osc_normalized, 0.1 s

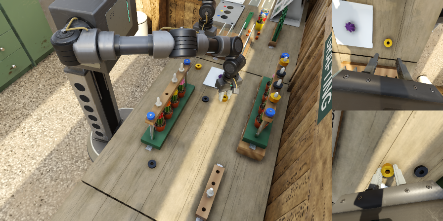R 625 3 14, 0 0 -100, -82 -58 0, 31. L 459 218 121, 0 0 -100, -97 25 0, 48. Camera 570 -797 847, -18 60 -78, 96 29 0

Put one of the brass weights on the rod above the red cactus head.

[-0.026, -0.025, 0.059, 0.000, 0.000, 0.000, 1.00, 0.000, 0.000, 0.000, 0.000, 0.000, 0.000, 0.13]
